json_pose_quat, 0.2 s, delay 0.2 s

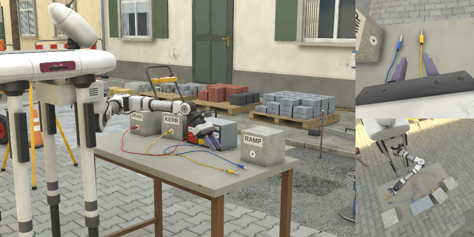R 702 -287 899, 13 -67 -73, -98 -19 0, 40. Base. Camera -765 -1611 1440, 67 72 -20, 73 -68 -1
{"arm": {"position": [0.702, -0.287, 0.899], "rotation": [0.232, 0.718, -0.592, 0.281], "gripper": 0.040}, "base": [0.000, 0.000, 0.000]}

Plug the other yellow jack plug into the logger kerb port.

{"arm": {"position": [0.692, -0.371, 0.853], "rotation": [0.235, 0.711, -0.601, 0.279]}}
